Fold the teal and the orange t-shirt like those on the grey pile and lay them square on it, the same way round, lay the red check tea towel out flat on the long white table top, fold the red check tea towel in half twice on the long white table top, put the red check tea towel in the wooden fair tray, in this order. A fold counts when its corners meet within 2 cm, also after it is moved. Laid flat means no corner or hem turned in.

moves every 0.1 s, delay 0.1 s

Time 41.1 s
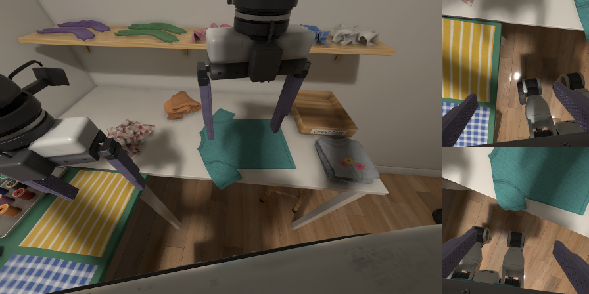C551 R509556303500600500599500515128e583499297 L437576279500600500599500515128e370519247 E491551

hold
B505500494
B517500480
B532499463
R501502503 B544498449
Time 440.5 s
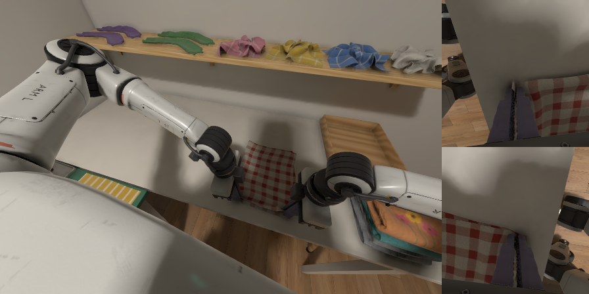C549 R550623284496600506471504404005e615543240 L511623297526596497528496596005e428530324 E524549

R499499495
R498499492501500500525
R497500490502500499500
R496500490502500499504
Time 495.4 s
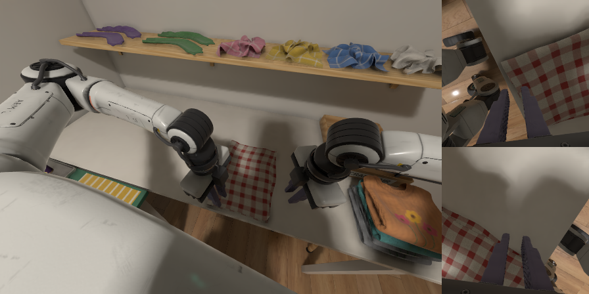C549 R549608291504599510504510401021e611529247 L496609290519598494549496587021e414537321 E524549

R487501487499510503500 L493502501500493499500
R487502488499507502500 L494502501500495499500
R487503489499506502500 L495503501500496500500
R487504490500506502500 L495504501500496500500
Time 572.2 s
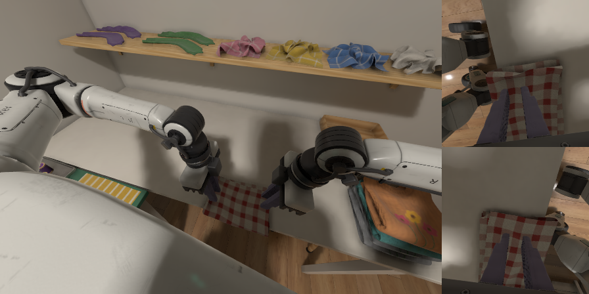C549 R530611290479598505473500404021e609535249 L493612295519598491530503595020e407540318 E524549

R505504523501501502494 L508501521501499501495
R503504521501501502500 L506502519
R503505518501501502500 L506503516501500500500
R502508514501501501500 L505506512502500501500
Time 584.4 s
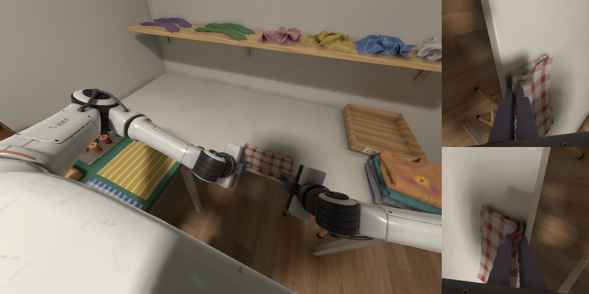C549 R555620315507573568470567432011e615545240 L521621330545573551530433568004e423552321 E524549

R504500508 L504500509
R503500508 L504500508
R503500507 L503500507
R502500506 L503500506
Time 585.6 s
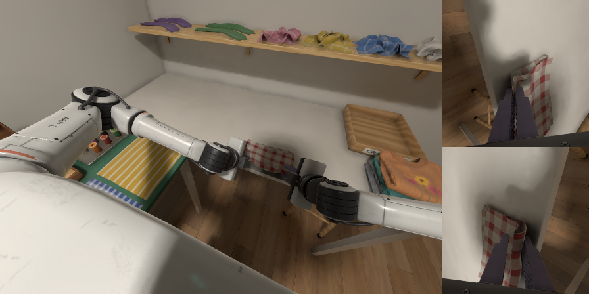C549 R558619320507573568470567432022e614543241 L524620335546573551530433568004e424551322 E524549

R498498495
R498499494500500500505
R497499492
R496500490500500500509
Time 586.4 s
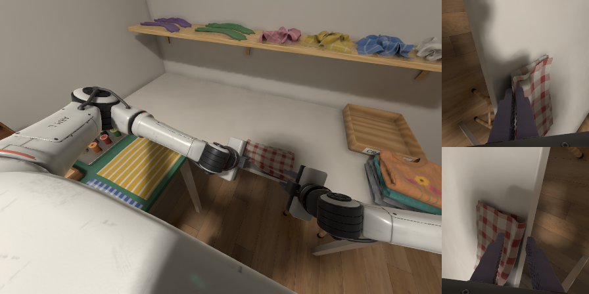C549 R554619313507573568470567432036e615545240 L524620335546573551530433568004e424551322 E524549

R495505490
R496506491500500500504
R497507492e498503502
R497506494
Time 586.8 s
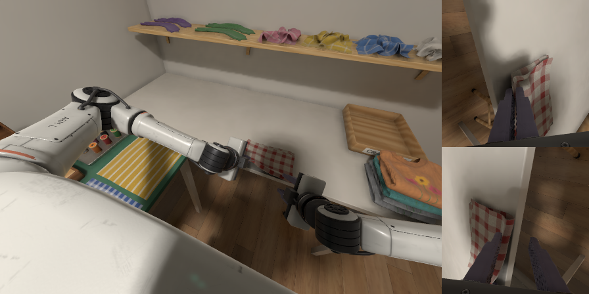C549 R553621308507573568470567432045e615547239 L524620335546573551530433568004e424551322 E524549

R498503497 L500500500
hold
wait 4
R501500501
hold
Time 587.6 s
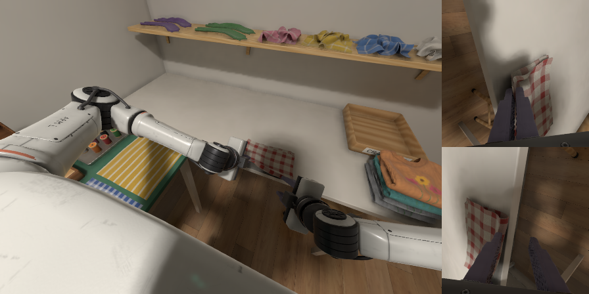C549 R552622307507573568470567432045e614548240 L524620335546573551530433568004e424551322 E524549

hold
hold
R500499502
R501498503
R501498503
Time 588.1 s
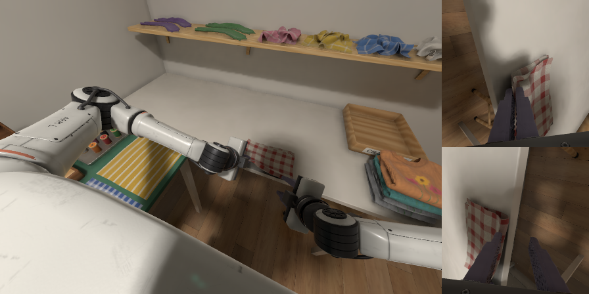C549 R552622308507573568470567432045e615547240 L524620335546573551530433568004e424551322 E524549

R501500503
R501502503
R501504503
R502505503
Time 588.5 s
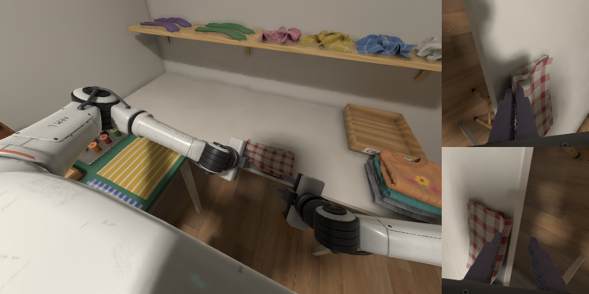C549 R553622309507573568470567432045e615547240 L524620335546573551530433568004e424551322 E524549

R502504503
R501502503
R501502503
R502503504
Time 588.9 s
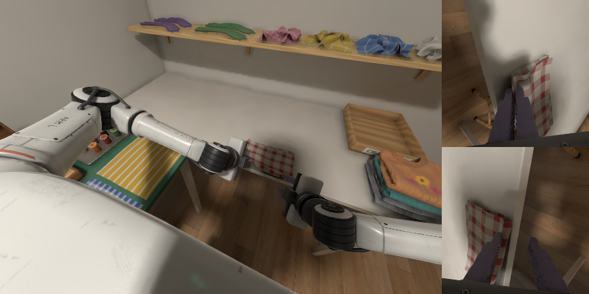C549 R553623310507573568470567432045e614548240 L524620335546573551530433568004e424551322 E524549

R502503504
R501503503
R501504503
R501504502
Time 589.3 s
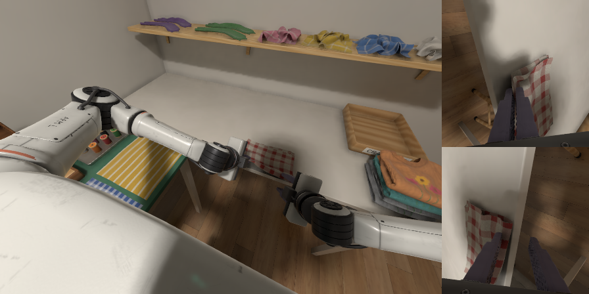C549 R554625312507573568470567432045e614548240 L524620335546573551530433568004e424551322 E524549

R501504501
R500502500
hold
hold
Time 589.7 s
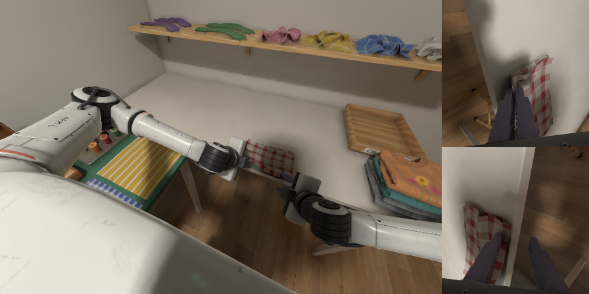C549 R554626313507572569470567432045e614549240 L524620335546573551530433568004e424551322 E524549

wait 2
R500501500499500500495
R500501500499500500491 L500500499
R500500500 L499500498
R500499500500500500487
L499501499
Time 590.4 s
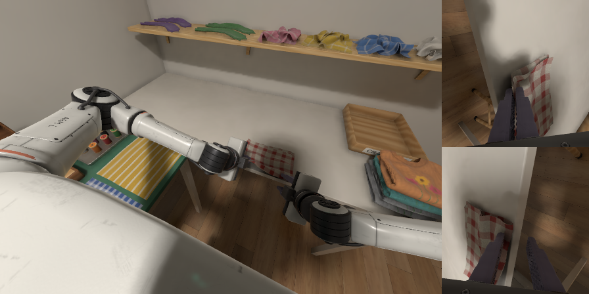C549 R554626313508572569470567432037e614549240 L524620335546573551530433568004e424551322 E524549

R500502499499500500495 L499501499
R500501499 L499500498
R499501498499500501495 L499500498
L499500498
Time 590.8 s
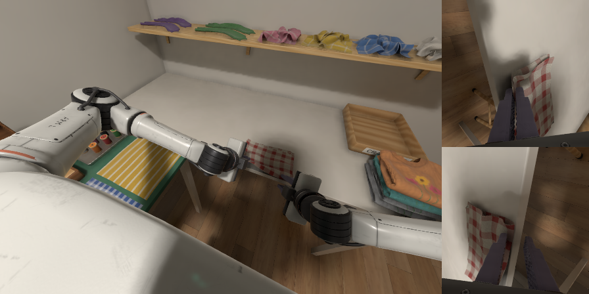C549 R554625313508572569471568432029e614548241 L523620334546573551530433568004e424552322 E524549

R500501499499500500495 L499500498
R500501499 L499500497
R500501499499500501495 L499500497
L499500498
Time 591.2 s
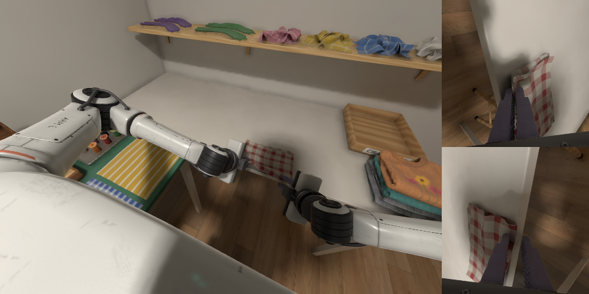C549 R554624313508572569470568433021e614548240 L523620333546573551530433568004e423552322 E524549

R500501499499500500495 L499501498
R500501500 L499501498
R500501500499500500496 L499500498
R501500501 L499500498
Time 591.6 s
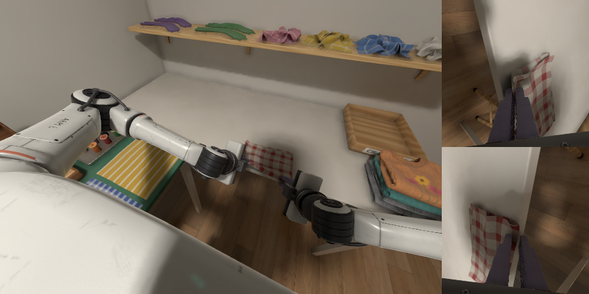C549 R554624313508572569470568433013e614548240 L522621332546573551530433568004e423552321 E524549

R501500501499500501495 L499500498
R501499501499500501495 L499500498
R501500501 L500500498
R501499502 L500501498
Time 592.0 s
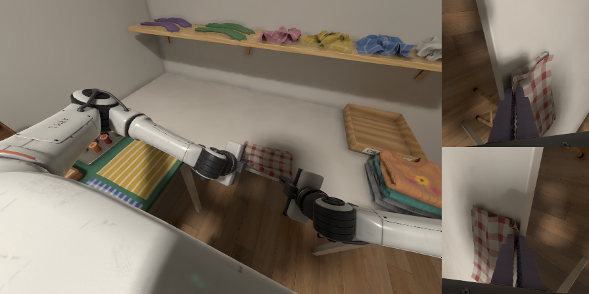C549 R555623314507572569470567432006e615547240 L522620331546573551530433568004e423553322 E524549

R501499502 L500500498
R501499501499500500490
L499500499
R500500500
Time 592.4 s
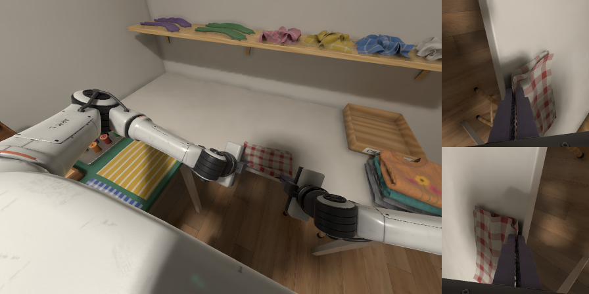C549 R555621314507573568470567432003e615546240 L522620330545573551530433568004e423553321 E524549

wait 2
R500501500500500500510 L500501500500500500510
R500501500500500500504 L500501500500500500503
R500501500500500500506 L500501500500500500504
R500502500
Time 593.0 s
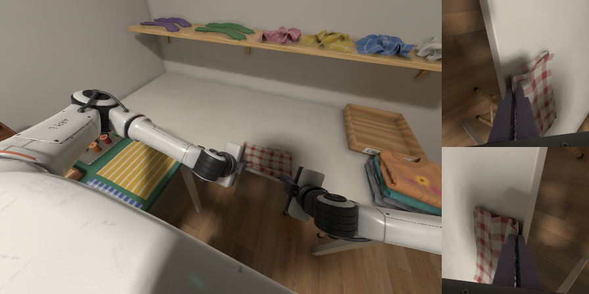C549 R555621314507573568470567432003e615546240 L522621330546573551530433568004e423553321 E524549

hold
R500500500
R500499500500500500497
hold
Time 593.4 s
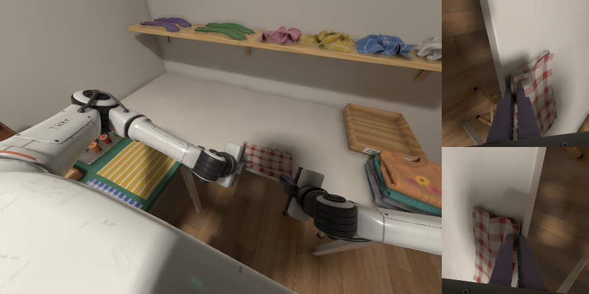C549 R555622314507573568470567432008e615546240 L521621330546573551530433568007e423553321 E524549

hold
hold
R500501500500500500507 L500500499500500500504
R500502499 L500501499
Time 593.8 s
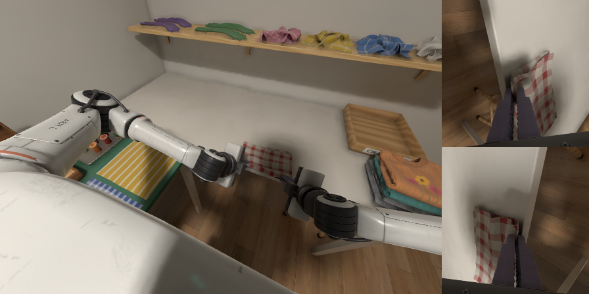C549 R555622314507573568470567432004e615546240 L521621330546573551530433568010e423553321 E524549

R500502499500500500510 L500501499500500500503
L500501499e502497501
R499501499499501500508 L499501499500500500504
R499500499 L499501499
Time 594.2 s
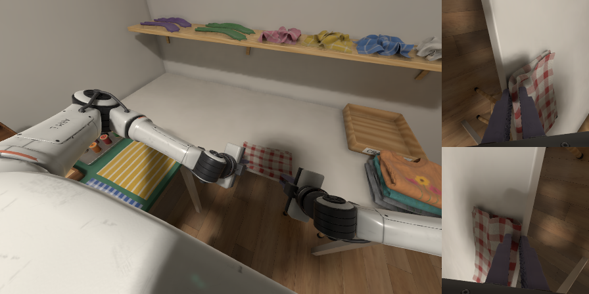C549 R555622314508573568470567432018e615547240 L522621330546573551530433568017e423553321 E524549

R499500498500500500506 L498501498500500500506
R499500498 L499500498
R499501498500500500506 L499500497500500500506
R499500498 L499501497
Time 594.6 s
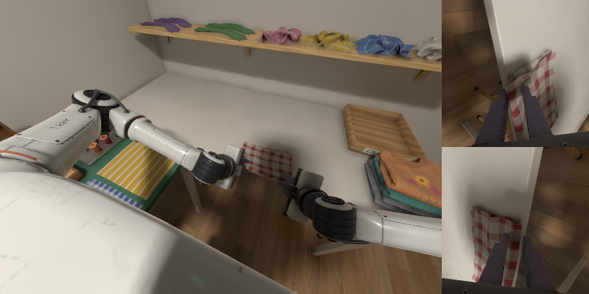C549 R554622313508573568470567432029e614547240 L521621329546573551530433568029e423553321 E524549

R499500497500500500506 L499501496500500500506
R498499496 L498500495
R497499495500500500504 L498500495500500500504
R497499495 L497500495
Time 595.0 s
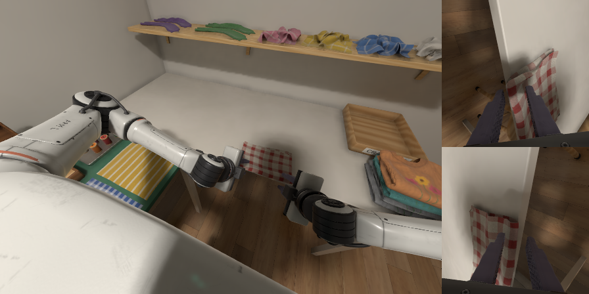C549 R554622311508573568470567432039e614547240 L520622327546573551530433568039e423553321 E524549

R498499494500500500505 L497500494499500500505
R499498492499500501500e502496498 L496498492499500501500
R499496491498500501504e503493498 L496496490498500501504
R499495490498500501500e503494497 L496494489497500501500
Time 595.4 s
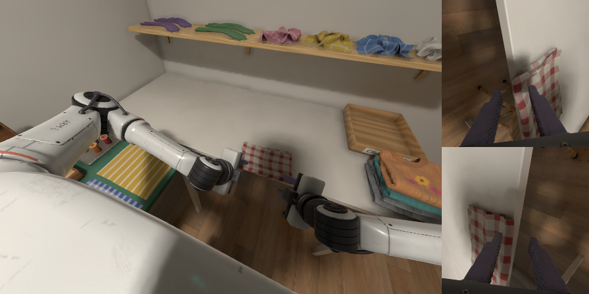C549 R553621308507573567469566431048e615547240 L519621324545574550531434569048e422554321 E524549

R499494489497500501500 L495492489497500501506
R499493489497500501500 L495491490498500501500
R499492489497500501500 L496490492498500502507
R501492490497499502500 L499489496497503504500
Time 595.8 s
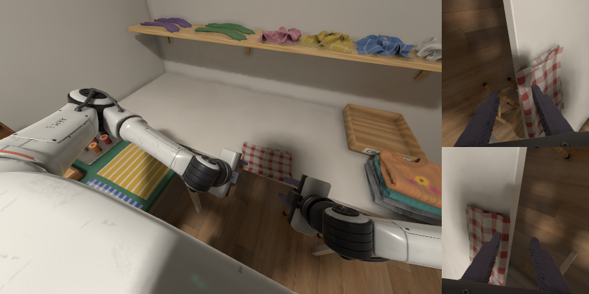C549 R552619304506576564468563429049e616544238 L517618319544576547532437571061e422552321 E524549

R504492491497499503500 L501489499497506507507
R507492491497499504500 L502488502497508509500
R510491491497499504500 L503485503497510510507
R514491491496499504500 L505484504497510510500
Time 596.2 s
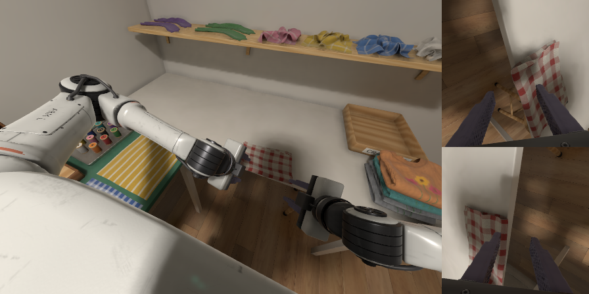C549 R555615299501579561467558426049e620540232 L517612319540583540545445570075e423545323 E524549

R515491491496498504500 L506484505497510510505
R514492492497498504500 L506486505497510510500
R513493492497499503500 L506489505497510510504
R512494494497499503500 L507493506497511510500
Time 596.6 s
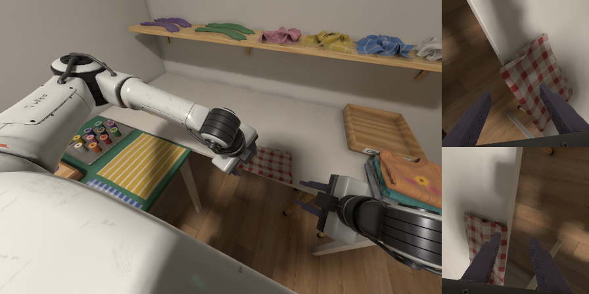C549 R561611296495582557465552422049e625535220 L520606321532590531563456564085e427536324 E524549

R509495496497499503500 L507496506497512509503e515487501
R507496498498499502500e502492489 L507498505497514508500
R506497499499499502500 L507500505498516507503
R506497498499500502500 L508500506498516506500
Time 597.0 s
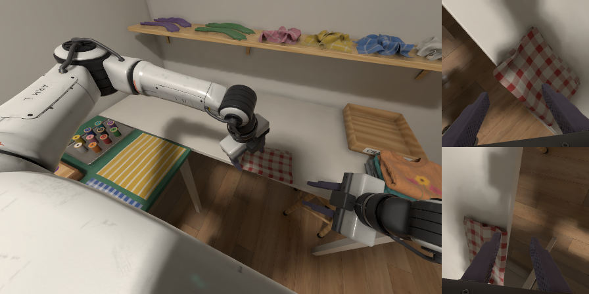C549 R564609294491584554465548420049e626532213 L523604323524595521580468551091e433530325 E524549

R505498498499500501500 L509500506498516506503
R505498498499500501500 L509501506498515506500
R505498499499500501500 L509501507498515506503
R504498499499499501500 L509501507499515506500
